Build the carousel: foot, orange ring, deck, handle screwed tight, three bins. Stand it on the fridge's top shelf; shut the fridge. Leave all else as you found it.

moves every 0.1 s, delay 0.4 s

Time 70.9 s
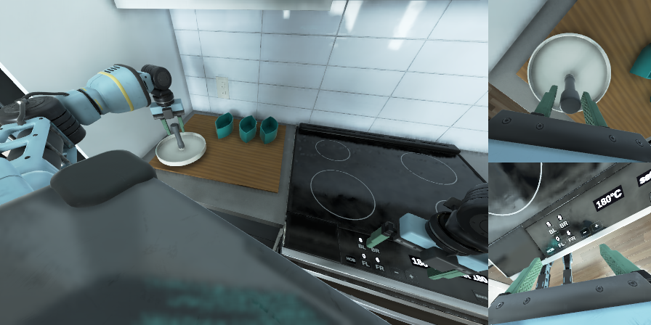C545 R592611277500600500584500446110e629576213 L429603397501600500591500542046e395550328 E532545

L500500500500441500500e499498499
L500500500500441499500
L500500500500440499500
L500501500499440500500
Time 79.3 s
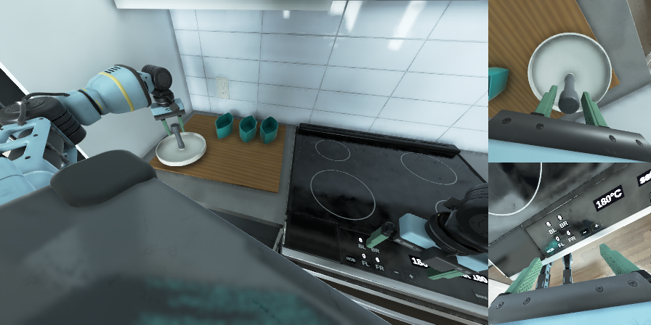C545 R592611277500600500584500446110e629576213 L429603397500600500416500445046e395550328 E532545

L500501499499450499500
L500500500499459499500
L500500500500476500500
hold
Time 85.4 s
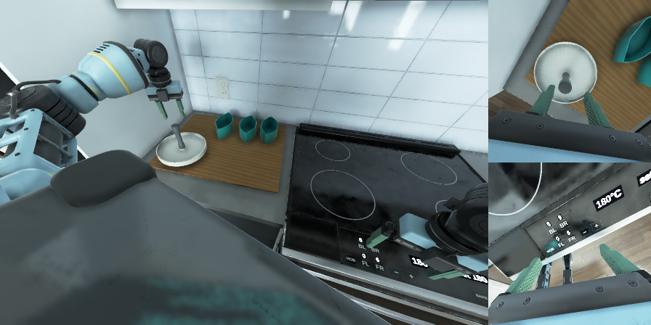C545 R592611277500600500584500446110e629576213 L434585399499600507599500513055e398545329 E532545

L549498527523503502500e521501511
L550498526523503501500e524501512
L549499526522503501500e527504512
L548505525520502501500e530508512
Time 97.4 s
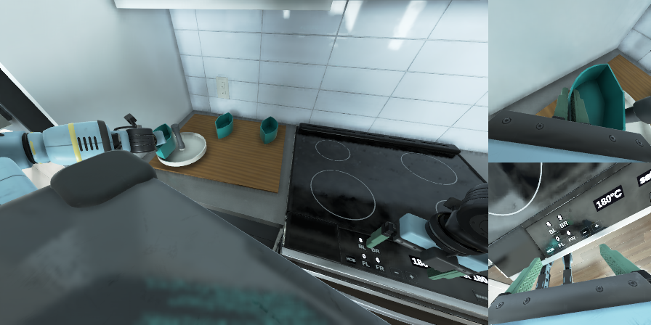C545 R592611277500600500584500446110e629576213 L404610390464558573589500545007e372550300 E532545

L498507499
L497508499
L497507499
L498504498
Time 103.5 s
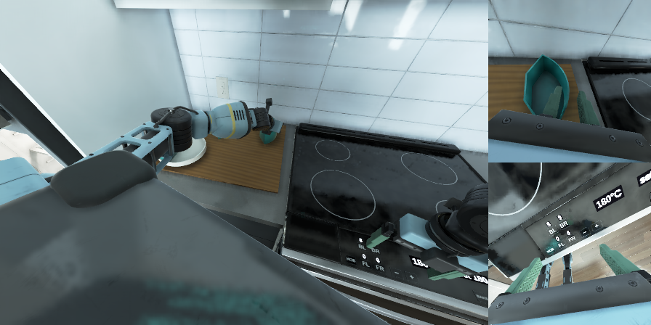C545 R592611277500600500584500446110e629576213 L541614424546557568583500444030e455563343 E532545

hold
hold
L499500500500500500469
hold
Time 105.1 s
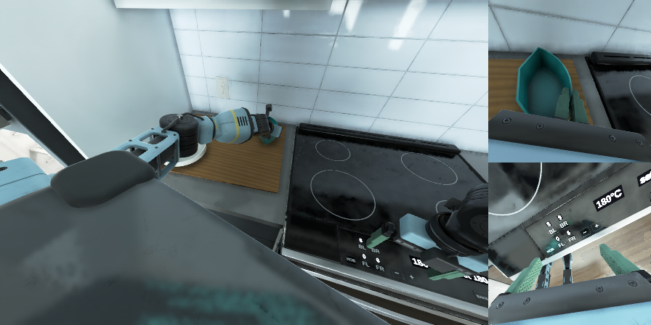C545 R592611277500600500584500446110e629576212 L542619425546557568583500444005e458566342 E532545

L448488502500476500500
L447489502500475500500
L445494501500474500500
L445497501500473500500
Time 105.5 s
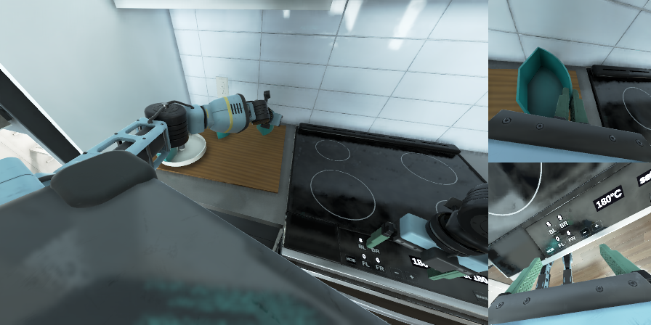C545 R592611277500600500584500446110e629576213 L535605425538557572588500453005e451560344 E532545

L443501500499472500500
L443502499499473500500
L443501499500473500500
L444501498500473501500e492498499
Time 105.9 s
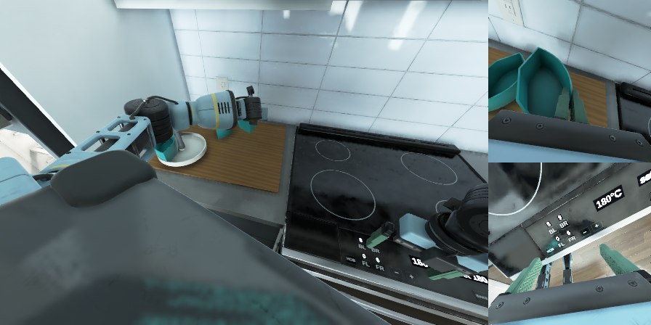C545 R592611277500600500584500446110e629576213 L513600426510557582599499488005e441557344 E532545

L444501498500473501500e493497499
L444501498500474500500
L445502497499477500500
L446503497499480500500
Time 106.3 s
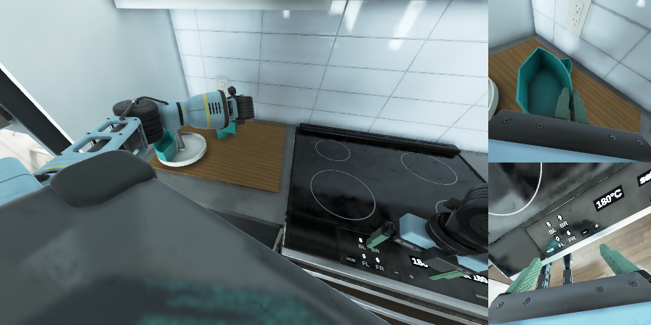C545 R592611277500600500584500446110e629576213 L488600426478557579596498528005e435558343 E532545

L447503497500482500500
L451506497500484500500
L466511498500489501500
L482514499500494501500
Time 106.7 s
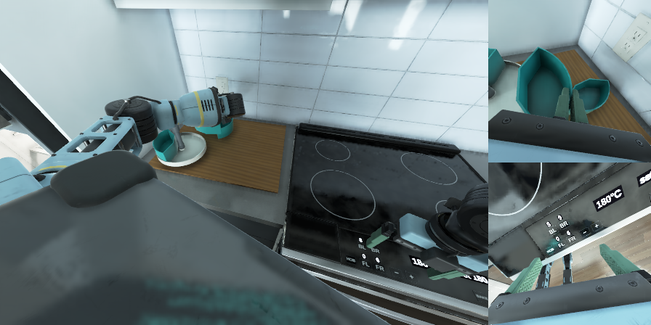C545 R592611277500600500584500446110e629576213 L464600425450557565579498562005e431557343 E532545

L494509499
L498503500
L500500500
hold
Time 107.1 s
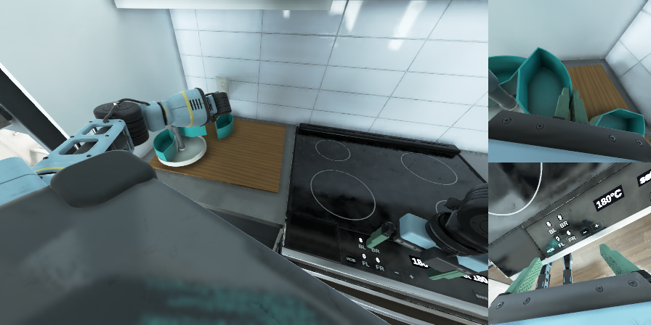C545 R592611277500600500584500446110e629576213 L445603424437557552563498578005e425559342 E532545

L501500499
L500499493
L498499487500501500500
L498501486
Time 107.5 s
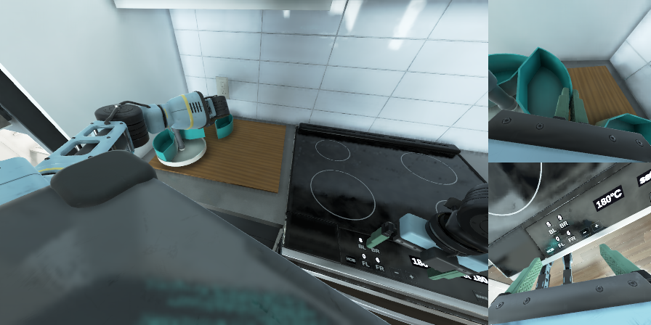C545 R592611277500600500584500446110e629576213 L443606423435557551561499579005e425560341 E532545

L498503488
L500506493
L500509498500500500500
L500510499
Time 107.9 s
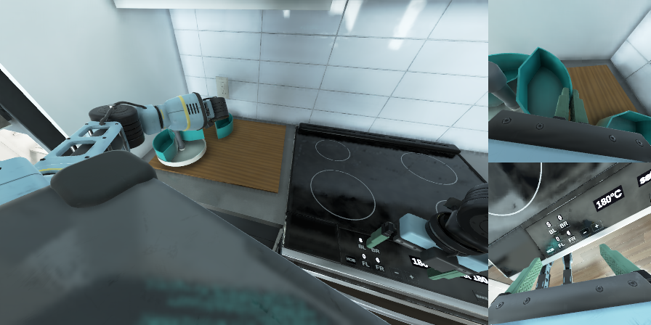C545 R592611277500600500584500446110e629576213 L442606420436557552562498578005e422560341 E532545

L500508499
hold
hold
hold
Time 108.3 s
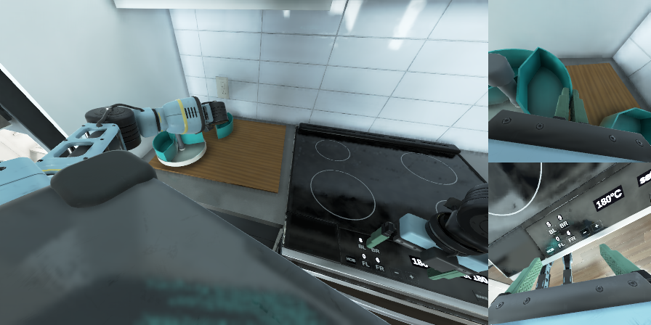C545 R592611277500600500584500446110e629576213 L442609417436557552562498578005e420560340 E532545

L500502501
L500504502
L501506502
L501506502
L501504501
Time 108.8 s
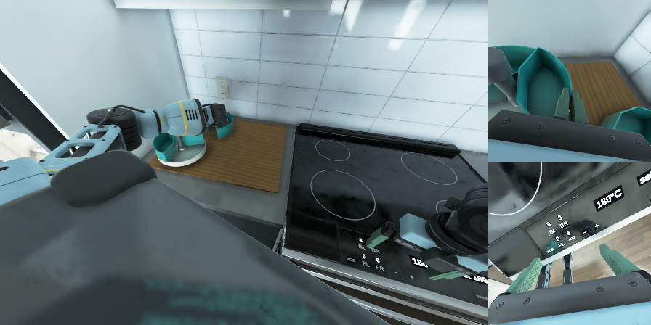C545 R592611277500600500584500446110e629576213 L442610417437557552563498578005e420561340 E532545

hold
hold
hold
L500500500500500499519
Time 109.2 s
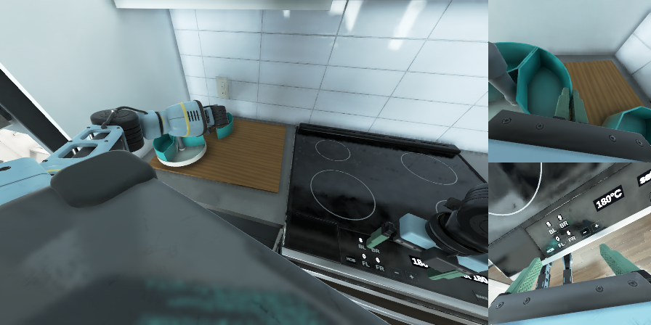C545 R592611277500600500584500446110e629576213 L442612418436557552562498578005e422562340 E532545

hold
hold
hold
hold
hold
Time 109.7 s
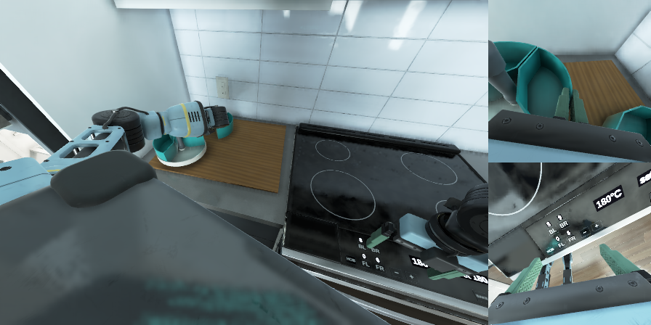C545 R592611277500600500584500446110e629576213 L443613418436557552562499578005e422563340 E532545

L500490500500500500511e498492501
L501479501500501500500e497488501
L508472506500506500500
L517472512500513500500
L529481520500522501500
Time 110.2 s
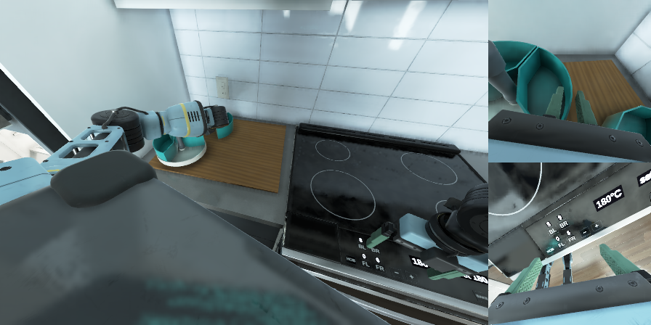C545 R592611277500600500584500446110e629576213 L443613418436557552562498578024e422562340 E532545

L540490526500529501500
L546496528500532500500
L547498528500532500500
L546500528500532500500
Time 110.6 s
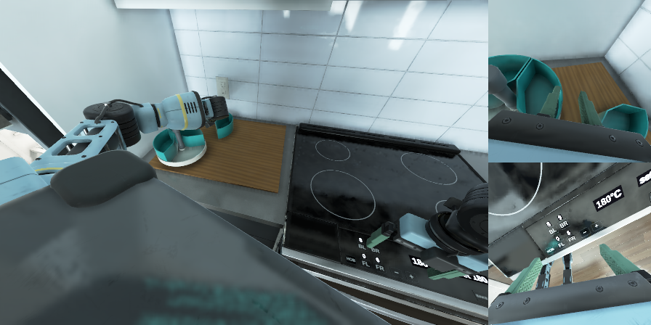C545 R592611277500600500584500446110e629576213 L446603421442557558569498572035e420558340 E532545

L546503527501531500500
L543507524501526500500e518501505
L539512521500520500500
L526516514500513500500
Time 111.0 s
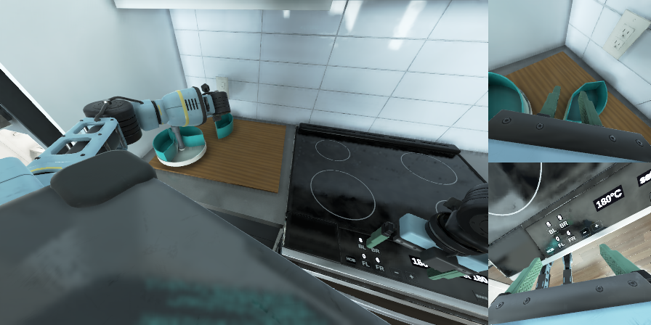C545 R592611277500600500584500446110e629576213 L464600432472557577594499535035e422557341 E532545

L511520506500506500500
L502513502
L501504500
hold
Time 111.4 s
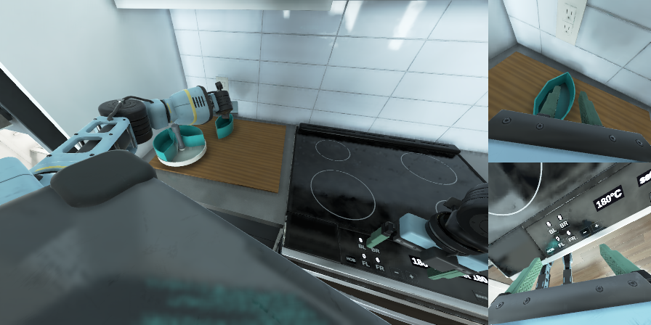C545 R592611277500600500584500446110e629576213 L483602443502557582600500498035e430557343 E532545

hold
L500505502500500500495
L500509505
L500514508
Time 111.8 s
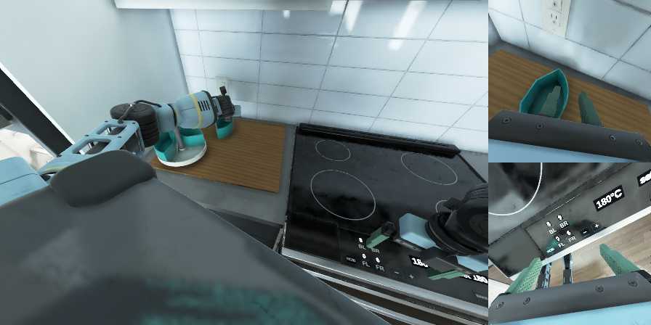C545 R592611277500600500584500446110e629576213 L486607445506557582600500492035e433560343 E532545

L501517509
L502519508
L501519505
L500516503
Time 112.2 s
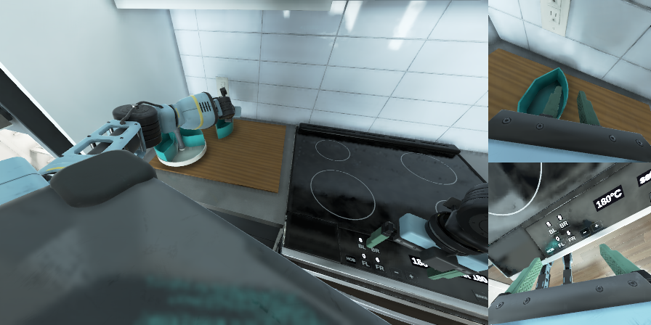C545 R592611277500600500584500446110e629576213 L486609446506557582600500492030e434561343 E532545

L500512502
L499506501
L500502500
hold
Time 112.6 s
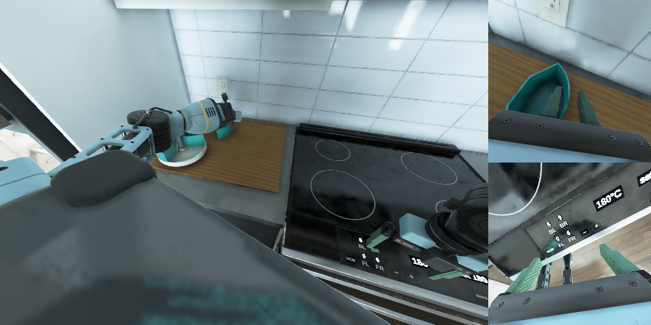C545 R592611277500600500584500446110e629576213 L486617449506557582600500492030e440565343 E532545

hold
L500500500499500500470
hold
hold
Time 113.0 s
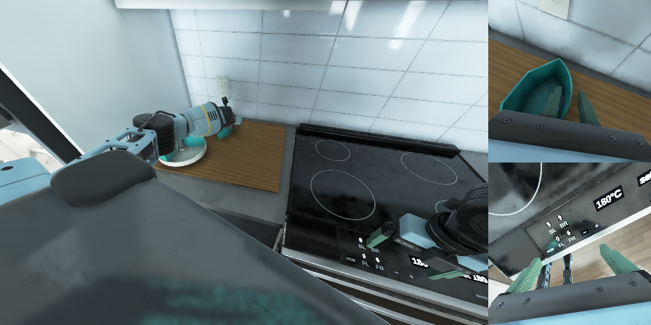C545 R592611277500600500584500446110e629576213 L486620449506557582600500492030e442567343 E532545

hold
hold
hold
hold
hold
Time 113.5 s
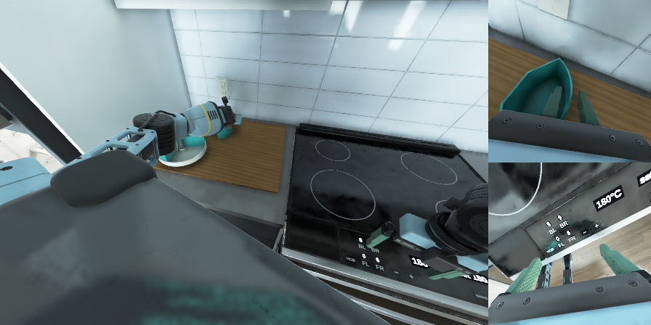C545 R592611277500600500584500446110e629576213 L486620449506558581600500492030e442567343 E532545

hold
hold
L500488500
L500473500
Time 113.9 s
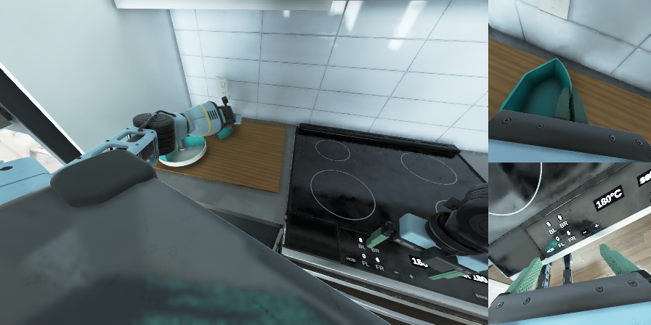C545 R592611277500600500584500446110e629576213 L486620449506558581600500492004e442567343 E532545

L500458500
L499454496501501500500
L495459483500505500500
L489468469500508500500
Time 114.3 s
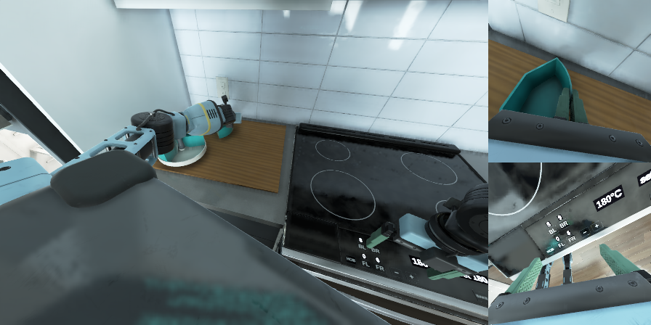C545 R592611277500600500584500446110e629576213 L486617449506558581600500492004e441566343 E532545

L486476460500510500500e444484486
L485480455500512499500
L485488452499513499500
L485494451499514500500
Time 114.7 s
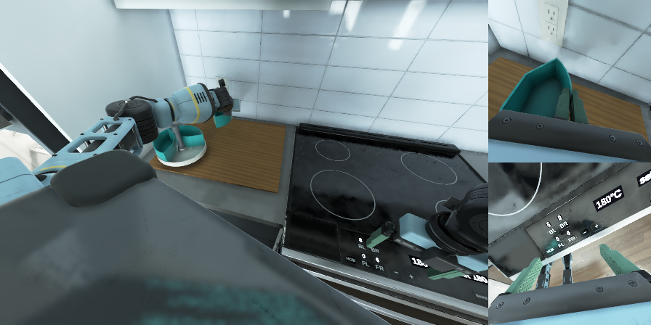C545 R592611277500600500584500446110e629576213 L485599445510558581599500488004e431558343 E532545

L484499450500514500500
L483500450500513500500
L484501449499513500500
L484501449499514500500
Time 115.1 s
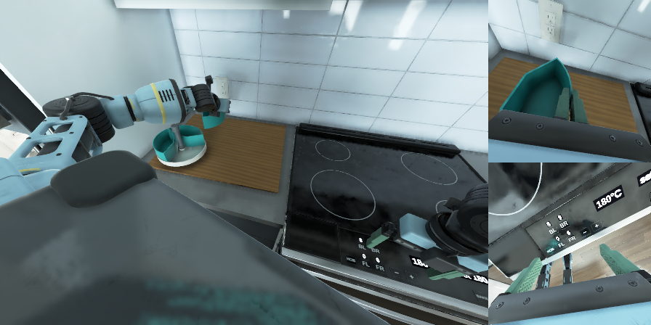C545 R592611277500600500584500446110e629576213 L478592425524558578596498471004e408552335 E532545

L484502449499513500500
L483502449499512499500
L483503449499511500500
L483505452499509500500
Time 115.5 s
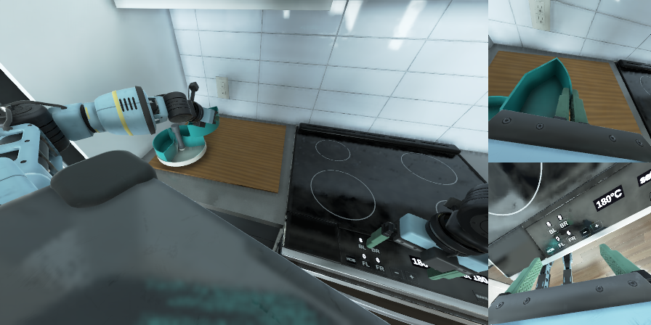C545 R592611277500600500584500446110e629576213 L471592404539558571588498453004e389551322 E532545

L482514467499507500500e483498468
L482525486499504500500
L484528502500502500500
L487527508
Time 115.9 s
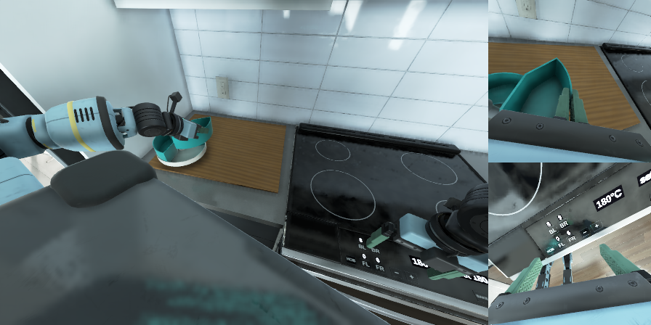C545 R592611277500600500584500446110e629576213 L464593382550559563580497439004e375548305 E532545

L493515507
L498505502
L500500500
hold
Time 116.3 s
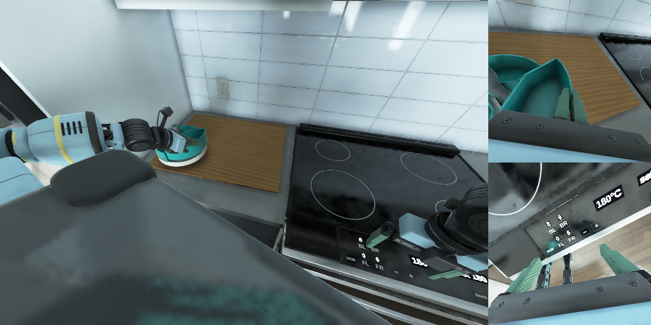C545 R592612278500600500584500446110e629576213 L457603377554559560576496435004e371548297 E532545

L499500501
L496501505
L493501510501499500500
L492503512
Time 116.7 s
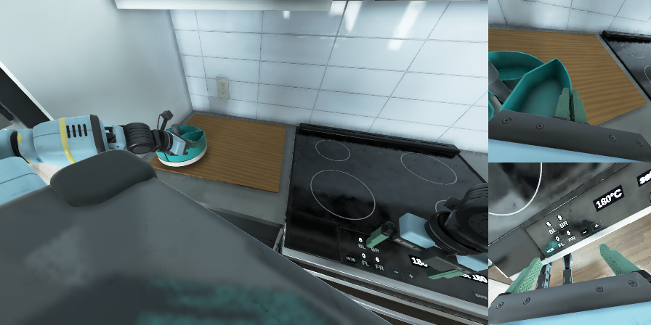C545 R592612278500600500584500446110e629576213 L456605379554559560576497435004e371548298 E532545

L492504511501499500500
L495506507
L498508502500499500500
L500509500
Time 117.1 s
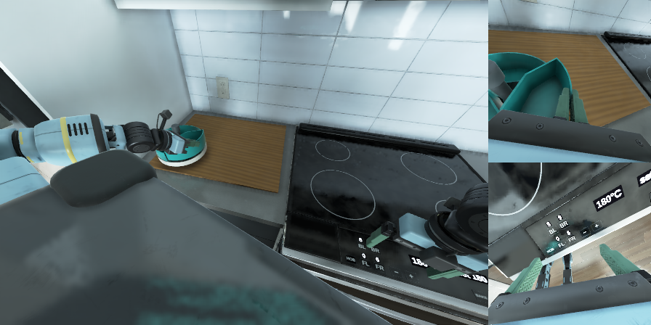C545 R592612278500600500584500446110e629576213 L454606381553558561577497436004e371548298 E532545

L500508500
L501507499
L502506498
L502507498
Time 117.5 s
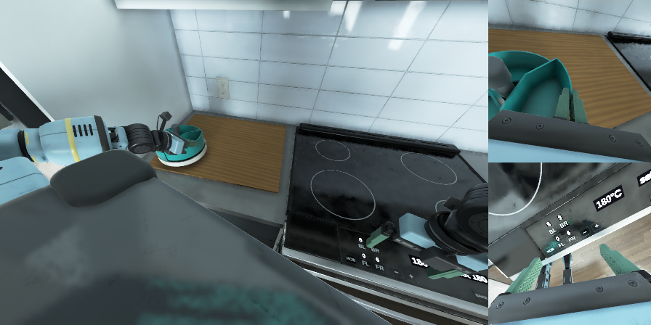C545 R592612278500600500584500446110e629576213 L452609384553558562577497437004e372548299 E532545

L501507499
hold
hold
hold
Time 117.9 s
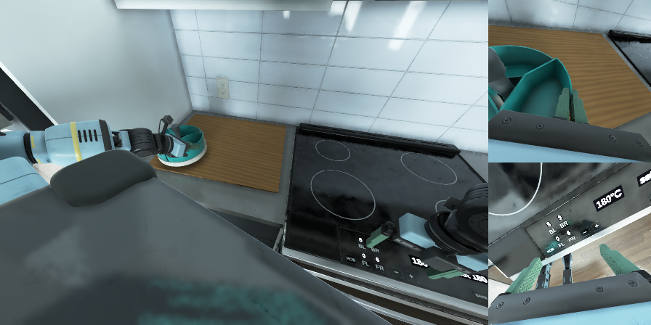C545 R592612278500600500584500446110e629576213 L453612383553558562578497437004e372549300 E532545

hold
L501500499500500499519
hold
hold
hold
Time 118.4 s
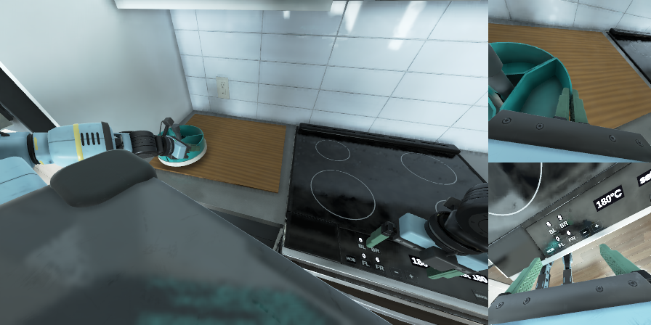C545 R592612278500600500584500446110e629576213 L453614383552558562577497437004e373550301 E532545

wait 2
L500491500500500500540
L500481500500500500540
L500471500500500500540e496497491
L499466500500500501527
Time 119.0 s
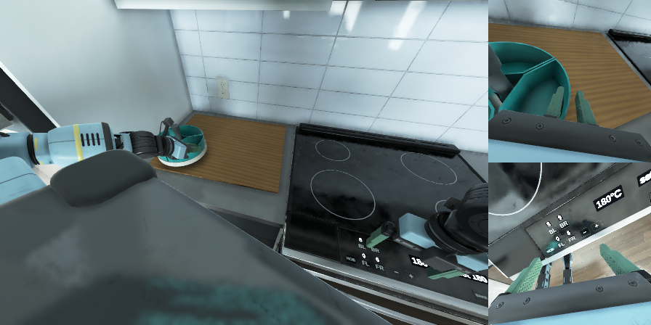C545 R592612278500600500584500446110e629576213 L453614383553558562577497437023e373550301 E532545

L500469500
L500475500
L500488500
hold
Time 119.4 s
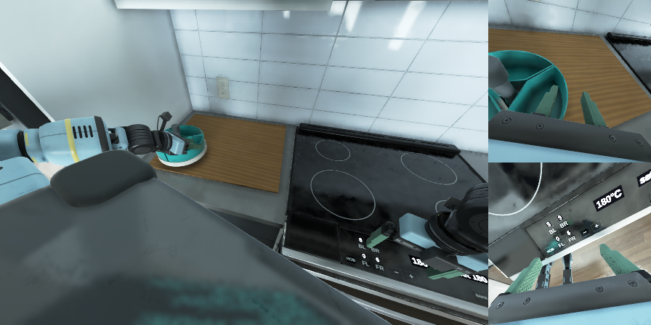C545 R592611277500600500584500446110e629576213 L453606383553558562578497437052e371548298 E532545

hold
hold
hold
hold
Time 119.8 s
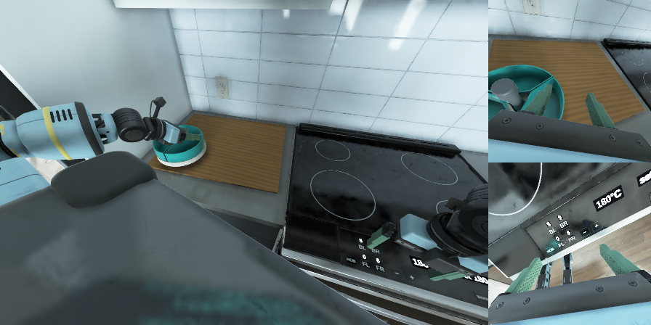C545 R591611277500600500584500446110e629576212 L452596382553558562577497437064e370546295 E532545

L502500501500500502500
L504501503501500504500
L505501504501501506500e505499510
L506501505501500507500e506497512
L507501506501499508500e508498515
L509501508502499508500e508500516
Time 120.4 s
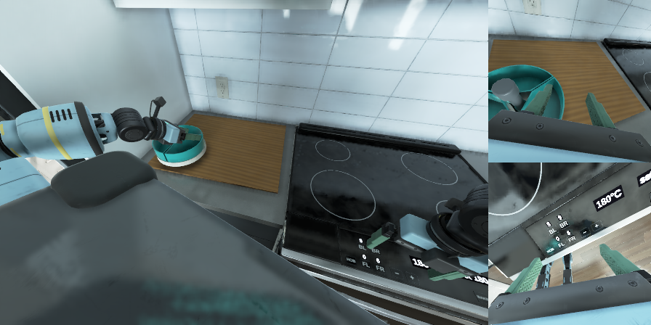C545 R591611277500600500584500446110e629576212 L453596382552559562578498437064e370546296 E532545

L510500510503498508500e511503518
L511499511504497508500e510505519
L511499511505495508500e513508520
L511493513507494507500
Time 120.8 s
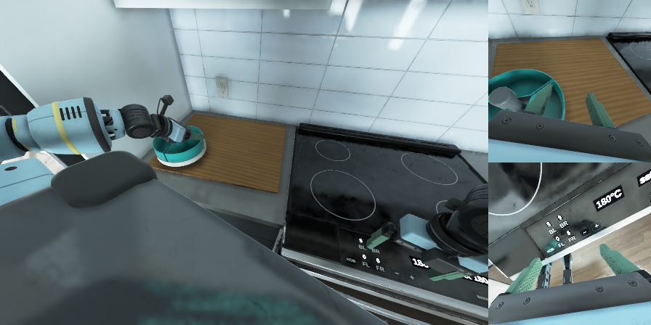C545 R592611277500600500584500446110e629576212 L455596385546563563577507437064e373546301 E532545

L511494513507492505500
L509492514508490503500e514513517
L507490514508489500500e513521514
L502492512508487498500e512525511
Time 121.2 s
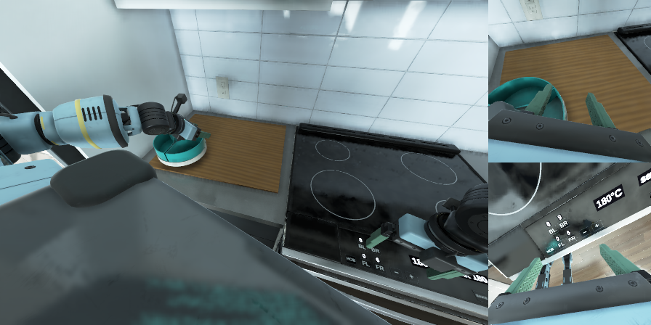C545 R592612277500600500584500446110e629576213 L460596390535564569578520441064e378548309 E532545

L497489512509484496500e512527509
L493489511509482495500e512528507
L487489509509481494500e510528503
L481492506509481493500e508528500
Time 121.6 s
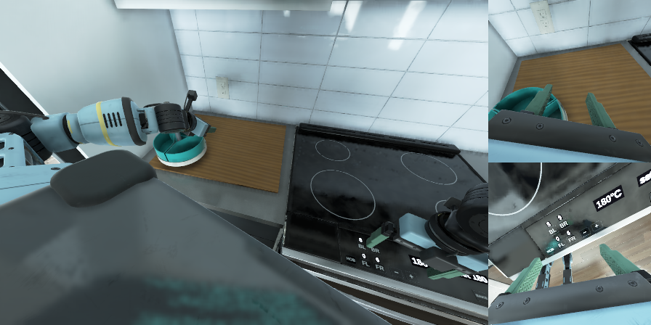C545 R592611277500600500584500446110e629576213 L464593395523557579584530454064e383554316 E532545

L475493504509480492500e506528497
L471495501508479491500e506527495
L468496499507479491500e504524492
L466499496507480492500e504523491
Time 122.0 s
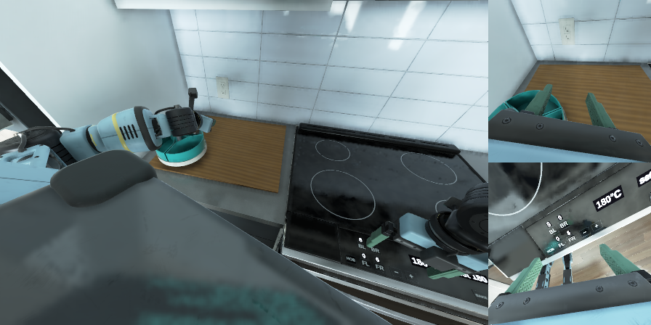C545 R592611278500600500584500446110e629576213 L462588400505545589594528481064e389566319 E532545

L466501494506481493500e502522490
L468502493505483494500e502519491
L471500493505484495500e502515492
L476502492504487496500e501512492
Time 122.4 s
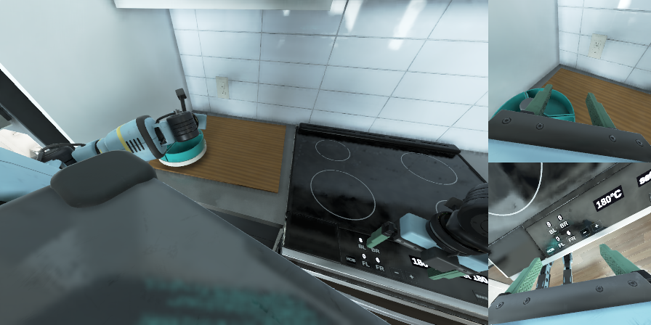C545 R592611277500600500584500446110e629576213 L450586401483535592598515513064e390576317 E532545

L481501493503490497500e501509493
L487502495502493498500e501507496
L493501498501496499500
hold
